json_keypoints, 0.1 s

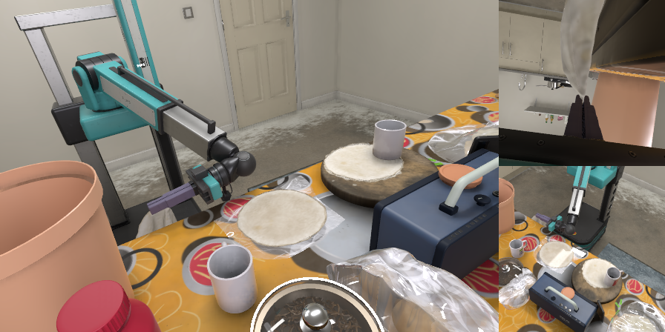R 665 -5 816, 4 -100 -8, 100 4 0, 2. Camera 1330 -21 1246, -79 35 -50, 47 87 -12
{"arm": {"points": [661.1, 114.9, 826.0, 654.5, -5.0, 816.0, 676.2, -4.3, 816.0]}}

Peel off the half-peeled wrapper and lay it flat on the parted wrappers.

{"arm": {"points": [667.9, 120.6, 827.5, 662.2, 0.9, 816.0, 682.2, 1.6, 816.0]}}
